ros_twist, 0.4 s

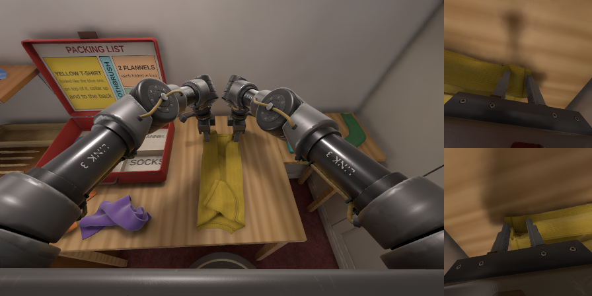R 669 -62 21, -1 5 -100, -100 -4 0, 34. L 671 70 20, 0 -6 -100, 100 4 0, 34. Base. Head 0 52. Camera 125 0 626, 62 0 -79, 0 -100 0

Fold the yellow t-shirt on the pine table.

right_twist: {linear: {x: 0.000, y: 0.000, z: -0.006}, angular: {x: 0.00, y: 0.00, z: 0.00}}
right_gripper: {position: 0.034}
left_twist: {linear: {x: 0.001, y: -0.001, z: -0.008}, angular: {x: 0.00, y: 0.00, z: 0.00}}
left_gripper: {position: 0.034}
cmd_vel: {linear: {x: 0.000, y: 0.000}, angular: {z: 0.000}}
head: {pan: 0.00, tilt: 0.00}
